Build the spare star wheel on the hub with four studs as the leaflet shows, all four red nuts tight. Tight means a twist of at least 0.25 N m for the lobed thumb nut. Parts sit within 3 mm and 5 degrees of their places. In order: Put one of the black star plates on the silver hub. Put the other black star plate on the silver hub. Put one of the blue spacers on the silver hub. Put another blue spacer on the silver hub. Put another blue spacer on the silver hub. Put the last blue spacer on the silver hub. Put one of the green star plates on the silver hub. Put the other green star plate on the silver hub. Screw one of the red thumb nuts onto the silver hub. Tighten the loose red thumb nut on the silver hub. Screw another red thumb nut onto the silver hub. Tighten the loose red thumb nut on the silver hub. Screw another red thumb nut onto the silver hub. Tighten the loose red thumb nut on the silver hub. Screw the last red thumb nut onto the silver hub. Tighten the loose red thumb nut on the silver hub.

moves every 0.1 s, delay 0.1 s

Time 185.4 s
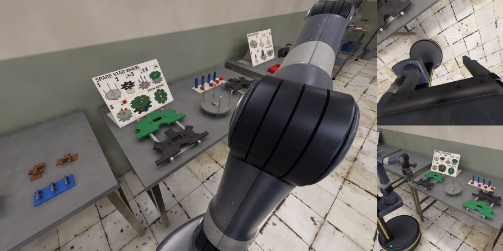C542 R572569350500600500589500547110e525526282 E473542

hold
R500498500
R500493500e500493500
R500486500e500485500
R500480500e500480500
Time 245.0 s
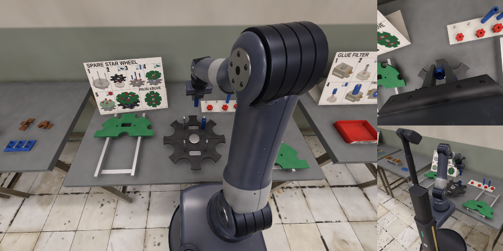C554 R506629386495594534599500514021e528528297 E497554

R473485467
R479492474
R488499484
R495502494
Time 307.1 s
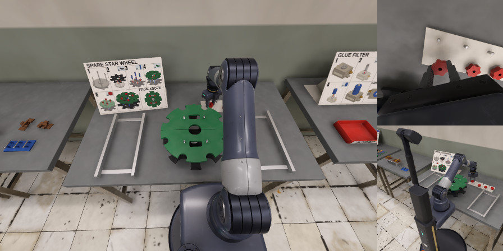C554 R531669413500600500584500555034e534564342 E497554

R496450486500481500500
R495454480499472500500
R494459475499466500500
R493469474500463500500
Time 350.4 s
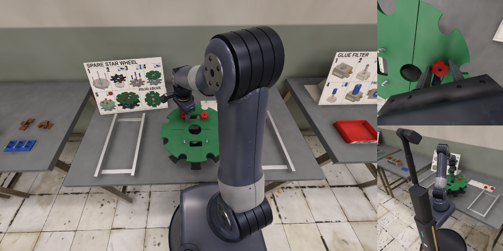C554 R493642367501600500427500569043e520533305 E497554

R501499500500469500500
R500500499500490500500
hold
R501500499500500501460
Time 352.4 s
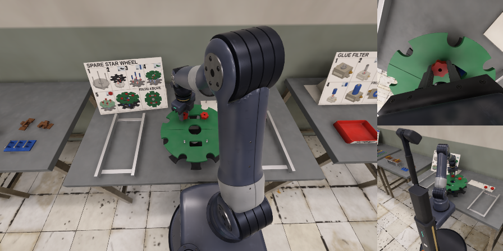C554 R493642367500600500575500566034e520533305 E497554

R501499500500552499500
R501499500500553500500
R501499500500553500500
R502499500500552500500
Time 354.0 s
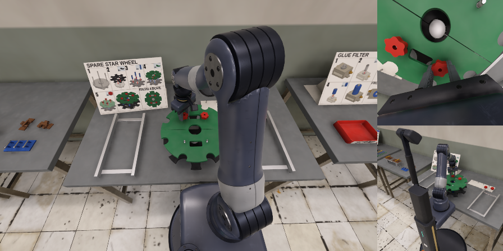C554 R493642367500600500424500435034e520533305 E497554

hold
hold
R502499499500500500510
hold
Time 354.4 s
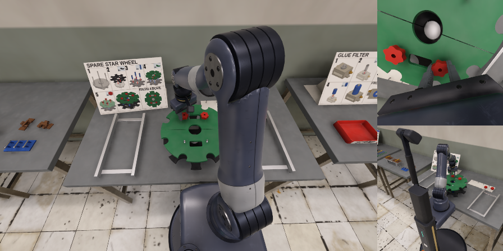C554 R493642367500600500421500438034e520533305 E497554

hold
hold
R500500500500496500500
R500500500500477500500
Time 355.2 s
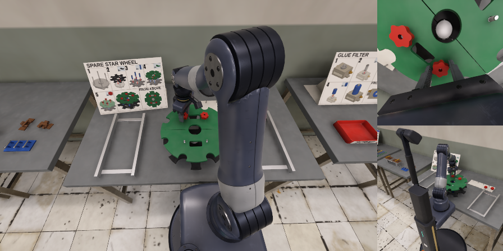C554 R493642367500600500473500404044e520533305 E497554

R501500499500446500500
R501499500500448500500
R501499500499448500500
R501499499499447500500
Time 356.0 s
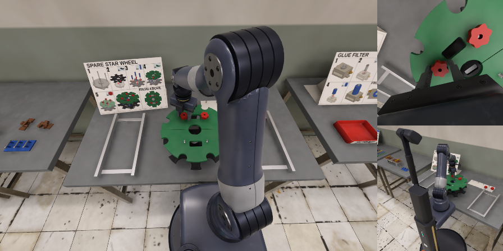C554 R493642367501600500595499468044e520533306 E497554

R501499499500447500500
R501500499500447500500
R501500499500447500500
R501499499499448500500
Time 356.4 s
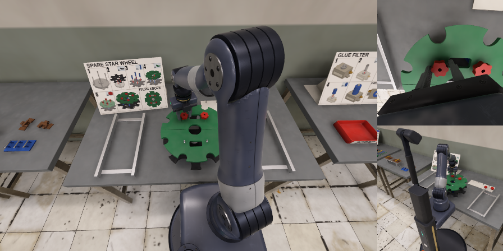C554 R493642367500600500589499546044e520533305 E497554

R501499500499448500500
R501500500500447500500
R500500499500447500500
R500499499500447500500
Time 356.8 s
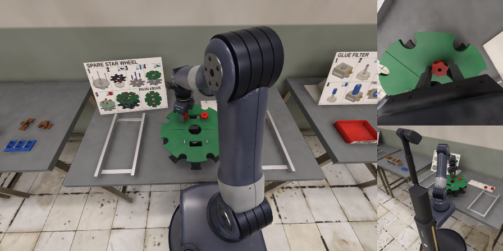C554 R493642367501600500529500596044e520533306 E497554

R501499500500448500500
R501499500500447500500
R501499499500448500500
R501499499500448500500
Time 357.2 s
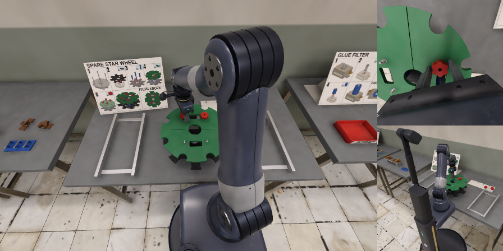C554 R493642367501600500450500587044e520533306 E497554

R501500499500451500500
R501500500500470500500
R501499500500490500500
R501499499
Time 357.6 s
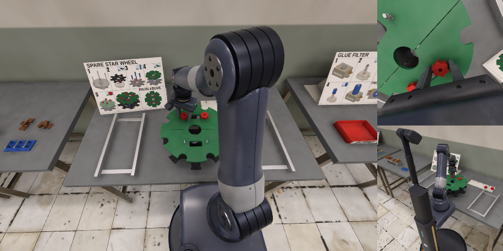C554 R493642367501600500408500538044e520533305 E497554

R501499499500500501460
R500500499500500501460
R501500499500500500460
R501500499500500500465
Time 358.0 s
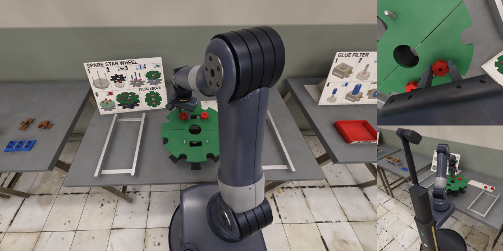C554 R493642367500600500407500537035e520533305 E497554

R501500499500504500500
R501500499500523500500
R501500499500542500500
R501500499500551500500
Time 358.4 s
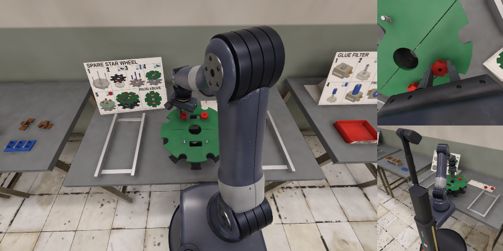C554 R493642367500600500418500558034e520533305 E497554

R501500499500553500500
R501500499500553500500
R501500499500552500500
R501500499500552500500
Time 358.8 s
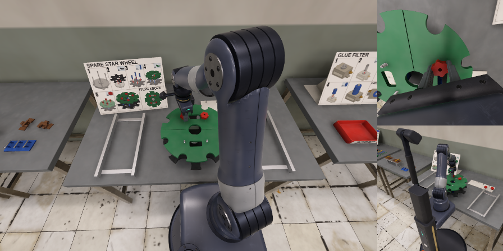C554 R493642367500600500475500597034e520533305 E497554

R501500499500553500500
R501500500500553500500
R501500500500553500500
R501500500500553500500
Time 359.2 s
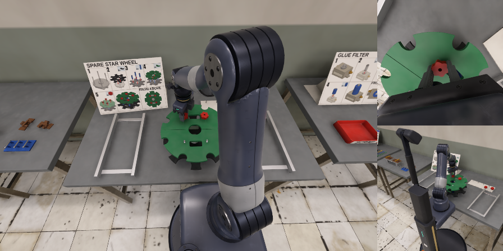C554 R493642367500600500552500586034e520533306 E497554

R501500500500553500500
R501500500500553500500
R501500500500553500500
R501500500500553500500
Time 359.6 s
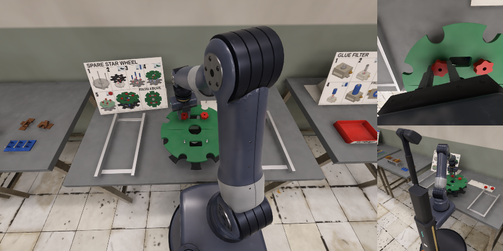C554 R493642367500600500599500512034e520533306 E497554

R501500500500553500500
R502500500500553500500
R502500500500553500500
R502500500500553500500
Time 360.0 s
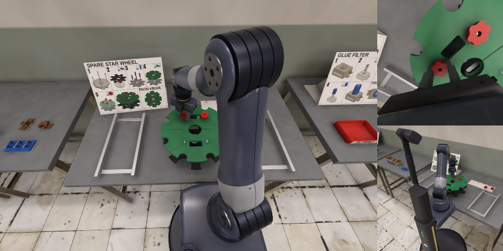C554 R493642367500600500583500444034e520533306 E497554

R502500500500553500500
R502500500500553499500
R502500500500553499500
R502500500500553499500
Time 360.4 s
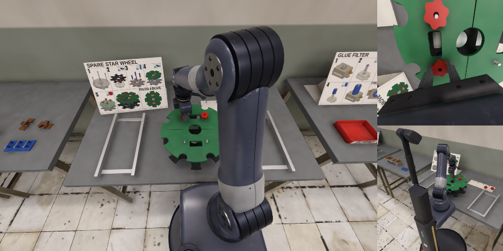C554 R493643367500600500508500400034e520533306 E497554

R502500499500553499500
R502500499500553499500
R502500499500548499500
R502500499500530499500
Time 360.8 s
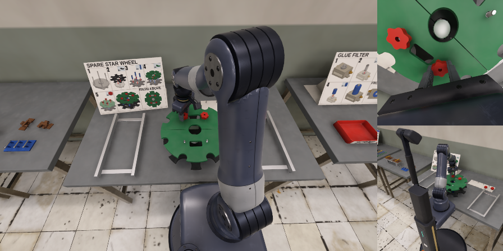C554 R493643367500600500441500420034e520533306 E497554

hold
hold
R502500499500500499500
hold
R502500499500500499510
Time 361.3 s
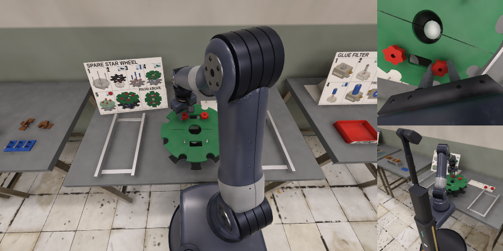C554 R493643367500600500421500438034e520533306 E497554

hold
hold
hold
R500499500500496500500
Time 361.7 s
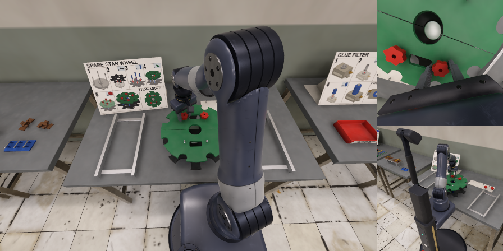C554 R493643367500600500421500438044e520533306 E497554

R500499500500479500500
R501499499500460500500
R501499499500451500500
R501500499500450500500
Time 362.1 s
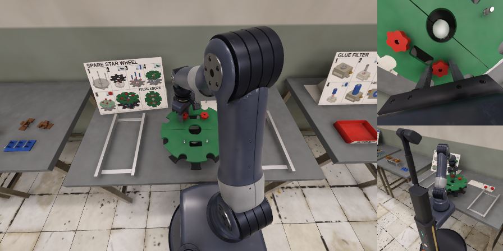C554 R493643367500600500461500408044e520533306 E497554

R501500499500450500500
R501499499499450500500
R501499500499450500500
R501500500500450501500
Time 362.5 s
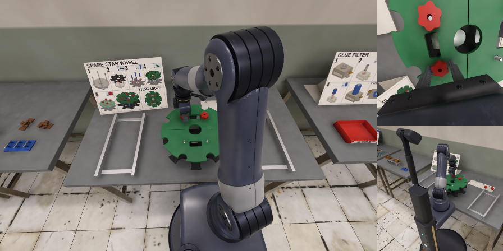C554 R493643367501600500527500404044e520533306 E497554

R501500499500451501500
R501499499500450500500
R500499500500450500500
R500499500500450500500
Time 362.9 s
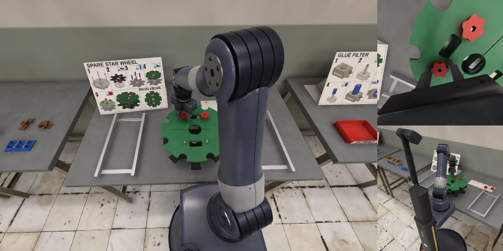C554 R493643367500600500590500457044e520533306 E497554

R501500499500451500500
R501500499500450500500
R501499499500451500500
R501499499500450500500
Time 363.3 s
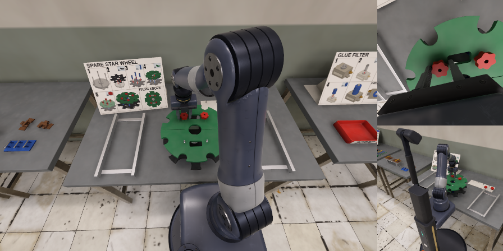C554 R493643367500600500598500522044e520533306 E497554

R501499499500450500500
R501499500500450500500
R501500500500450500500
R501500499500450500500
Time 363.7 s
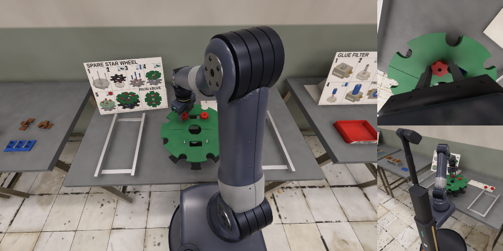C554 R493643367500600500547500588044e520533306 E497554

R501499499500450500500
R500499500500454500500
R500500500500471500500
R501500499
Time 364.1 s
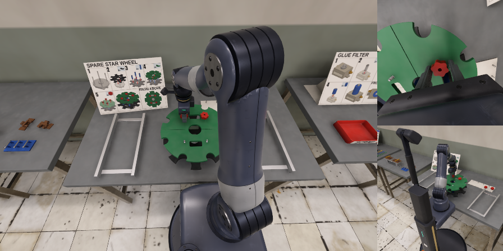C554 R493643367500600500487500599044e520533306 E497554

R501499499500499500500
R501499499500500500460
R501499499500500500460
R501499500500500500460
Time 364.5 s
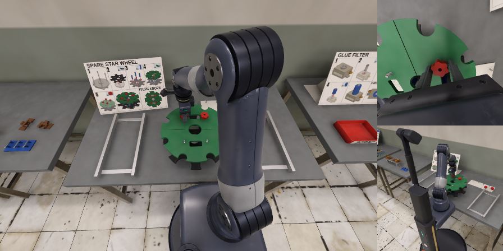C554 R493643367500600500485500599034e520533306 E497554

R501499499500500500465
R501499499500504500500
R501500499500521500500
R501500499500539500500
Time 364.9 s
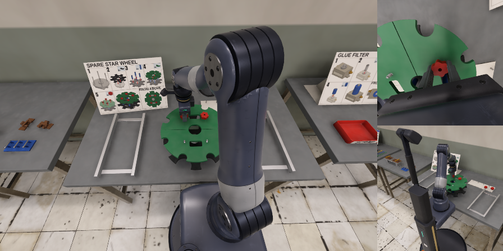C554 R493643367500600500492500600034e520533306 E497554

R501500500500546500500
R501500500500549500500
R501500500500548500500
R501500500500549500500
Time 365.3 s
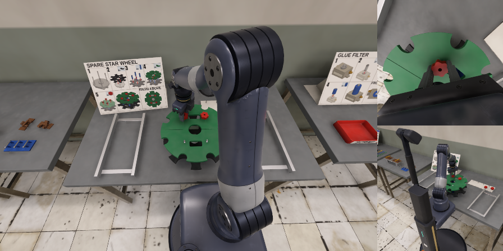C554 R493643367500600500565500576034e520533306 E497554

R501500500500549500500
R501500500500549500500
R501500500500549500500
R501500500500548500500
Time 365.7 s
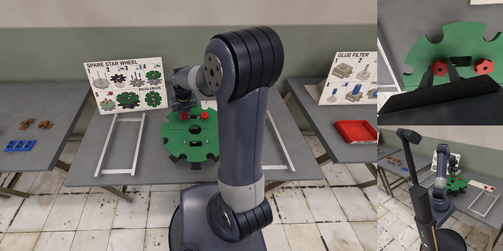C554 R493643367500600500598500520034e520533306 E497554

R501500500500548499500
R502500500500548499500
R502500500500548500500
R502500500500548499500
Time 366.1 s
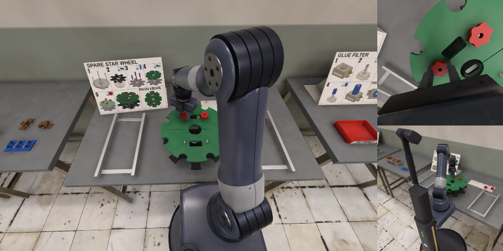C554 R493643367500600500586500449034e520533306 E497554

R502500500500549499500
R502500500500549499500
R502500500500548499500
R502500500500546499500
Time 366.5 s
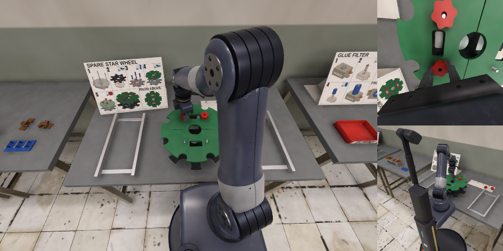C554 R493643367500600500529500404034e520533306 E497554

R502500500500528500500
R502500499500511500500
hold
hold
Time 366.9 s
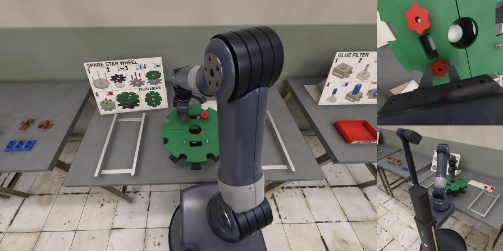C554 R493643367500600500497500400034e520533306 E497554

R502500499500502500512
hold
hold
R501499500
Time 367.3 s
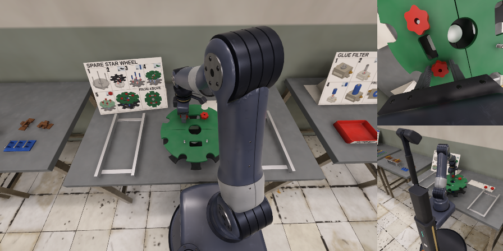C554 R493643367500600500495500400046e520533306 E497554

hold
hold
hold
R501490499
R502479500500499500500
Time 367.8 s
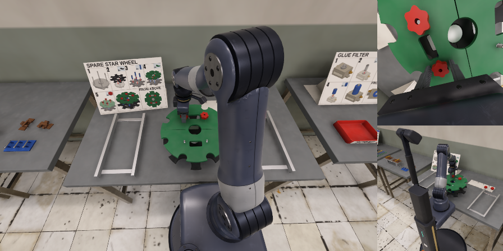C554 R493642367500600500495500400046e520533306 E497554

R509469505500494500500
R519467511500487500504
R532479518500478500500
R541496523500471500500
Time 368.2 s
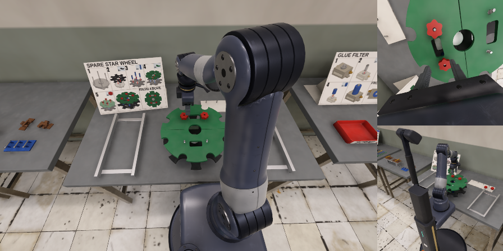C554 R499630371500600500510500400050e524530302 E497554

R545508526500469500500
R544514525500470499500
R544517525500470499500
R542516524500470500500
